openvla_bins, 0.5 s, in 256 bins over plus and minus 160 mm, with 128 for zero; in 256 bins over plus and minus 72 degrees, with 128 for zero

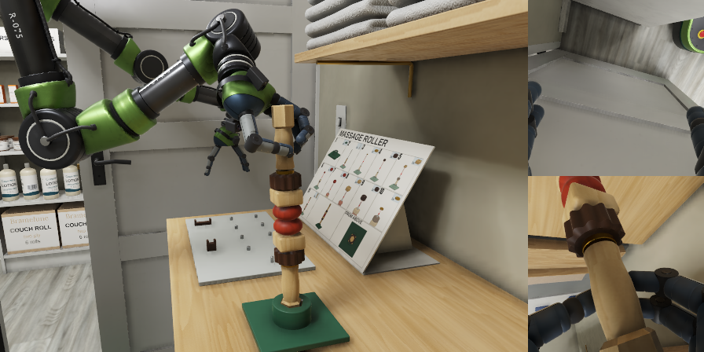R 50 -36 559, 65 75 -15, 63 -41 67, 11, tips 0 -15 129, 12 16 131, -12 12 129. L -132 -23 1351, 1 98 22, -89 11 -45, 126, tips 0 75 145, 12 -74 147, -12 -74 147. Base. Camera 378, -1 -98 -22

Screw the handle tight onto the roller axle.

128 128 128 128 128 128 50 128 118 129 128 138 129 128 135 128 128 128 128 128 128 128 255 128 128 128 128 128 128 128 128 128 128 128 128
